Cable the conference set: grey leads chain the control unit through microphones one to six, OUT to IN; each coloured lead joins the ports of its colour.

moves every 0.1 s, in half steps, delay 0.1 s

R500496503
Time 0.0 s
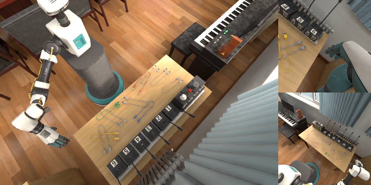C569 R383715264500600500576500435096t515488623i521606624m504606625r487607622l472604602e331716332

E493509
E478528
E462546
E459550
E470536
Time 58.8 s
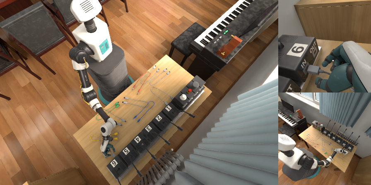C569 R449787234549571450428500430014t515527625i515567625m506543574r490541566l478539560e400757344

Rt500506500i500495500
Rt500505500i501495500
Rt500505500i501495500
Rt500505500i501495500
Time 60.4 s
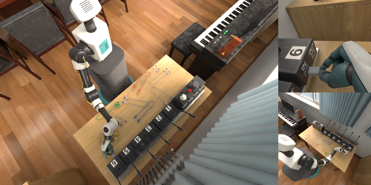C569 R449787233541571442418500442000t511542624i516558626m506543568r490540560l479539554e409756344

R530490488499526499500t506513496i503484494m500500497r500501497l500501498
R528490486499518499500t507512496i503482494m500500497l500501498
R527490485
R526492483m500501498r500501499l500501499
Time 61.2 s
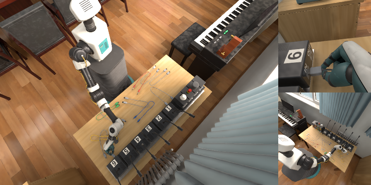C569 R451787233530572437410499456000t508546622i515561627m507545563r490542556l478541551e419752342

hold
R527492485
R528492486
R530492485
hold
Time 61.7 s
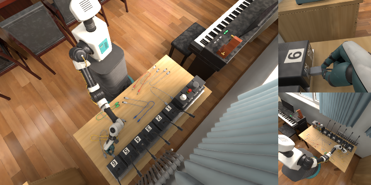C569 R451787233529572437410499457000t508547622i515562627m507545563r489543556l478542551e419752342

hold
R526492486
R523494486
R524494487
R530492488
R530492482
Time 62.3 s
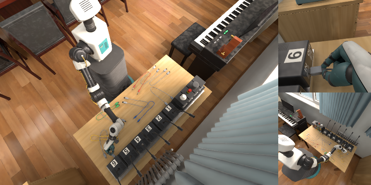C569 R451787233530572437410499456000t508547622i515562627m507545563r489543556l478542551e419753343

R528492478
R533490479
R538490482
R537490481
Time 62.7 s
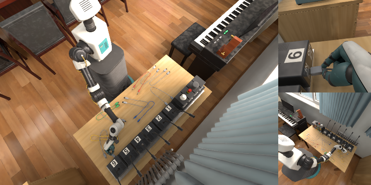C569 R451787233529572437410499457000t507548622i515563627m507545563r489543556l478542551e420752342

R536490479
R534490478
hold
hold
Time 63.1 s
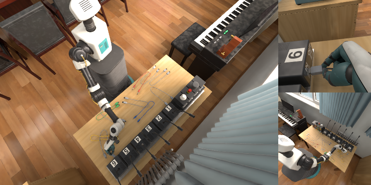C569 R451787233528572437410498457000t507548621i515564628m507545563r489543556l478542551e421751342

R519492485496496496500i504476492
R506494489497498497500t508500500i503482494m500500502r500500502l500499501
R497494491499498499500t508487502i501495497m500499507r501498506l501498505
R497496494500498500500t507480503i500504498m500499506l501499505
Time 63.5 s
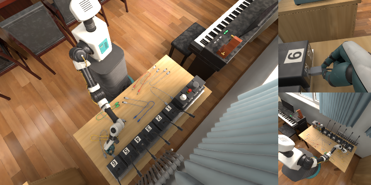C569 R451787233528573437409499458000t508545621i515562626m507544566r490542558l478541553e419752342

R500494497t508479503i500507499m500499508r500499507l501498507
Rt510478504i500508500
R503494497499492499500t512480503i500503500r500499503
R503496497497486497500t513483503r500500501
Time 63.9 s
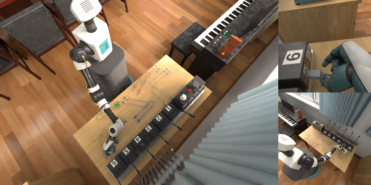C569 R449787233529573438410499457010t509531622i515569625m507543574r490540565l479539559e417753342

R501496499497476497500t514484502
R493500504499468499500t503499500
R487498507497464497500t496507500
R487496507497466497500t494508500
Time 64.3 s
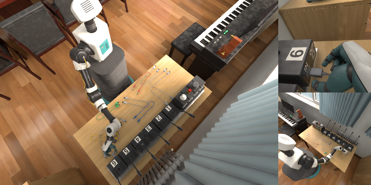C569 R450787233541571443419499441021t519520625i515568625m507543574r490540566l479539559e407756344

R491496506499474499500
R497494506499482499500
hold
R499496504500496500500
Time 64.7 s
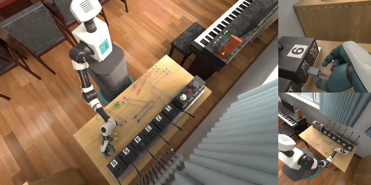C569 R449787234549570449428500431016t515525625i515568625m507543574r490540566l479539559e400757344

R500496503
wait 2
Rt500505500i500496500
hold
Rt500505500i500496500
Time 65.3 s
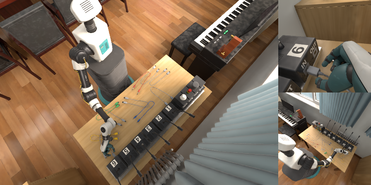C569 R449787234549571449428500430012t515528625i515566625m507543574r490540566l479539559e400757344

Rt500504500i500496500
Rt500505500i500496500
Rt499505500i500495500
Rt500505500i501495500
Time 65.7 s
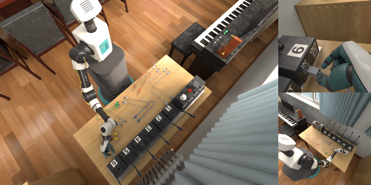C569 R449787234549571449428500430004t515533625i516561625m507543574r490540566l479539559e400757344

Rt500506500i500495500
Rt500506499i500495500
Ri501497499
Rt502511497i502490497m500500498r500500498l500501498
